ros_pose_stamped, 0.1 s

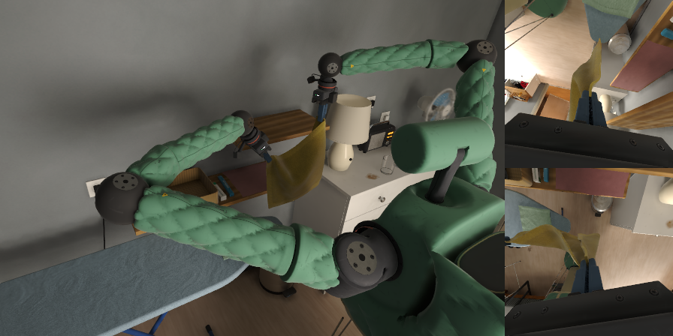R 634 -130 469, 0 1 -100, 32 -95 -1, 3. L 627 118 351, 0 -58 -81, 100 0 0, 3. Base. Camera -255 732 975, 72 -45 -53, -50 -86 4
right_pose: {position: {x: 0.6341, y: -0.1304, z: 0.4695}, orientation: {x: -0.987, y: -0.160, z: 0.001, w: 0.004}}
right_gripper: {position: 0.0027}
left_pose: {position: {x: 0.6266, y: 0.1184, z: 0.3513}, orientation: {x: 0.674, y: 0.673, z: -0.216, w: 0.215}}
left_gripper: {position: 0.0026}
base: {forward: 0.0000, left: 0.0000, turn_left: 0.000}

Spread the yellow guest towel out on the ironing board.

right_pose: {position: {x: 0.6314, y: -0.1298, z: 0.4596}, orientation: {x: -0.997, y: -0.077, z: 0.005, w: 0.008}}
right_gripper: {position: 0.0000}
left_pose: {position: {x: 0.6261, y: 0.1292, z: 0.3533}, orientation: {x: 0.680, y: 0.678, z: -0.197, w: 0.197}}
left_gripper: {position: 0.0000}
